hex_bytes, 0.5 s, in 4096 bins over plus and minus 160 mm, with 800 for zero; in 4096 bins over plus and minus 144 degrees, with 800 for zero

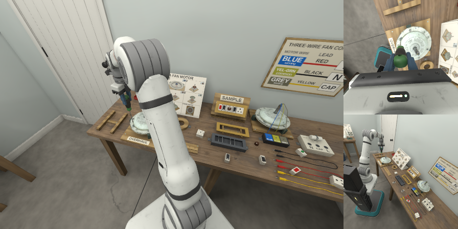R -247 448 599, -1 100 0, 43 0 90, 31. Base. Head -35 43. Camera 706, 0 68 74, 100 0 0

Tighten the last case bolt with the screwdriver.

59074A8048028004AACD7800800800800800
